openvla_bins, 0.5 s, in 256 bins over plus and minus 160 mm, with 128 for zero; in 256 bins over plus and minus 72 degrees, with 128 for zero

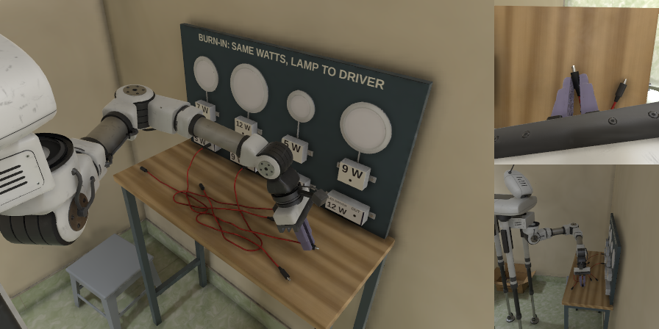R 142 183 854, 38 86 35, -44 50 -75, 10. Base. Camera 680, 0 -83 -55

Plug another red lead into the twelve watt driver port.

166 110 143 128 72 91 1 128 128 128
